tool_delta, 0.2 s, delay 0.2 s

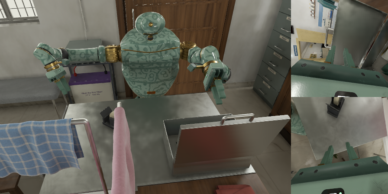R -428 570 852, 35 91 -23, 3 -26 -97, 40. L 248 424 560, 3 31 -95, -4 95 31, 26. Base. Camera 769, -2 59 81, 100 3 0

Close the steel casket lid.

R500500500 L499461533532494502501 B500500500
